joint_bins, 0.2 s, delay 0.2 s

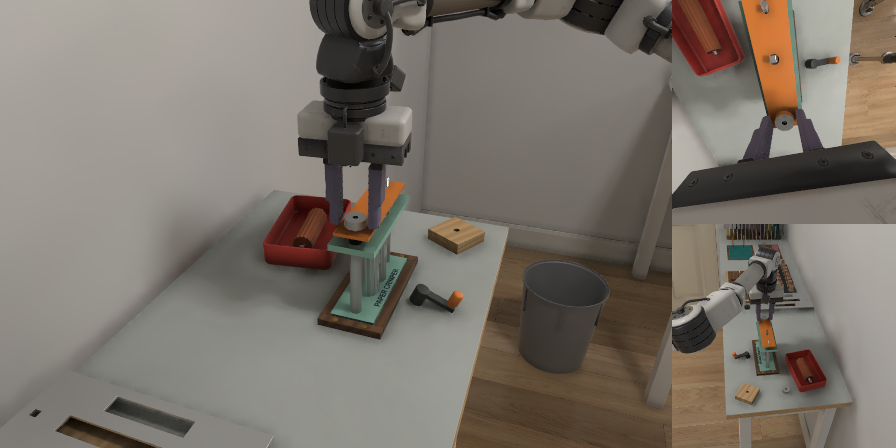R joints 21 113 -90 90 -67 90 145, 723 237 147, 0 0 -100, -97 -23 0, 33. Torso joints 533. Base. Camera 449 726 451, 46 -74 -49, -86 -51 -2

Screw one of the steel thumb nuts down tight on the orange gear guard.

128 118 138 128 119 136 45 77 128 128 128 128
